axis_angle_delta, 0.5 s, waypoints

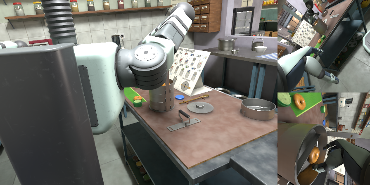R 563 -254 941, 15 -59 -80, 97 25 1, 39, tips 12 4 104, 12 74 105, 6 37 58, -8 35 51. L 438 310 970, 0 -2 -100, -38 93 -2, 81, tips 13 10 103, 20 -89 104, 5 -89 105, -8 -34 56. Base. Camera -398 -259 1268, 91 16 -37, 13 -99 -9

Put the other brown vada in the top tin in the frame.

right position: -2.9 5.9 3.7; rotation: 0.59 0.23 0.78 9.8; gripper: 4.7; thumb: 0.0 -0.5 0.0; index: 0.0 0.5 0.0; middle: -0.1 0.0 0.4; ring: 0.0 -0.1 0.4
left position: 0.0 -0.1 0.0; rotation: -0.97 0.13 0.20 0.2; thumb: 0.0 0.0 0.1; index: 0.0 0.0 0.0; middle: 0.0 -0.1 0.0; ring: 0.0 0.0 0.0
base: 0.0 0.0 0.0
